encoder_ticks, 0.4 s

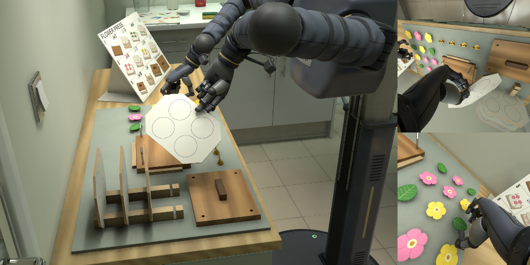R joints 87 81 -114 126 36 -49 69, 449 -335 41, 0 0 -100, 100 -2 0, 29, tips 16 17 107, 16 78 107, 6 43 74, -10 40 66, -22 39 60. L joints 109 32 -106 135 66 -79 -24, 440 107 193, 76 41 -50, 15 64 75, 0, tips 15 -39 124, 24 -54 125, 6 -53 125, -10 -43 56, -22 -42 51. Torso joints 707. Base. Camera 594 1087 635, -13 -88 -46, -99 17 -3
3033,2971,752,3478,2455,1495,2833,29,16,17,107,16,78,107,6,43,74,-10,40,66,-22,39,60,3287,2410,839,3579,2793,1155,1774,0,15,-39,124,24,-54,125,6,-53,125,-10,-43,56,-22,-42,51,707,0,0,2048

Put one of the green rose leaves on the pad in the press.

3033,2972,753,3478,2456,1495,2832,29,16,16,107,16,77,108,6,43,74,-10,40,66,-21,39,60,3305,2317,755,3566,2771,1189,1458,0,16,-50,120,23,-50,123,6,-47,122,-11,-43,56,-21,-42,51,706,0,0,2048
